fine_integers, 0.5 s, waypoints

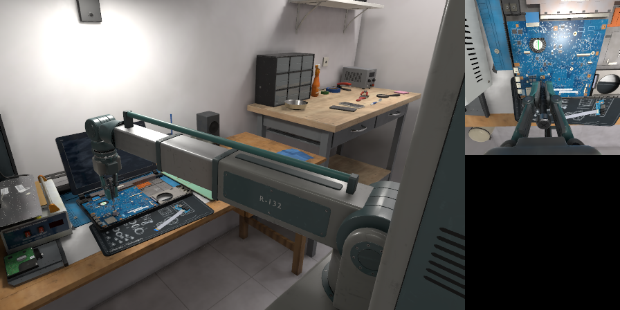R 815 162 85, 6 0 -100, 1 -100 0, 10. Base. Camera -76 458 576, 67 -63 -38, -68 -73 1
81525,16151,8534,-31393,-169,-874,955,0,0,0

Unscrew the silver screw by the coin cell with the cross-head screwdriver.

81525,16151,8934,-30833,7228,-773,30,0,-1,1
